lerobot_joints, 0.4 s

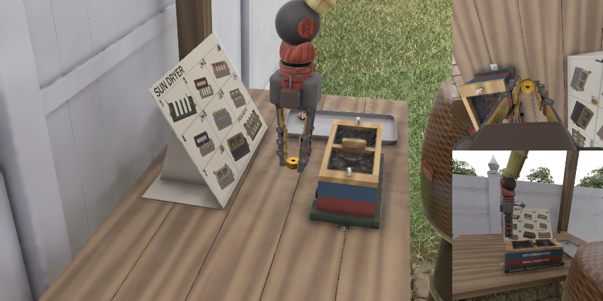R joints -14 18 28 99 0 36 -50, 551 132 129, -1 0 -100, 90 -44 0, 27. Torso joints 288. Camera 737 1114 672, -4 -88 -47, -100 6 -2
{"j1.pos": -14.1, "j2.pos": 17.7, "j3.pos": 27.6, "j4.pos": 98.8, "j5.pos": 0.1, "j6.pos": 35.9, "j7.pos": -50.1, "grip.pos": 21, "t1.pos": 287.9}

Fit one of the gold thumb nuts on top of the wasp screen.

{"j1.pos": -16.9, "j2.pos": 13.4, "j3.pos": 27.6, "j4.pos": 101.8, "j5.pos": 0.8, "j6.pos": 37.5, "j7.pos": -88.0, "grip.pos": 17, "t1.pos": 287.9}
